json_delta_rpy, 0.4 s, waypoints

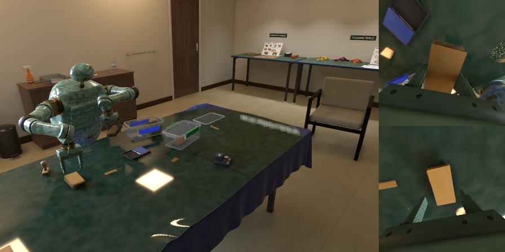R 621 -456 84, -1 0 -100, -25 -97 1, 75. L 495 -45 122, 9 17 -98, -91 -40 -15, 64. Base. Camera 1783 -1126 800, -50 78 -38, 84 54 -1

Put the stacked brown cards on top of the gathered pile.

{"right": {"position": {"x": 0.0, "y": 0.8, "z": 0.6}, "rotation": {"roll": -0.3, "pitch": -0.3, "yaw": 0.1}}, "left": {"position": {"x": -10.1, "y": -122.8, "z": -39.7}, "rotation": {"roll": -9.7, "pitch": 4.7, "yaw": -23.1}, "grip": 0.52}}
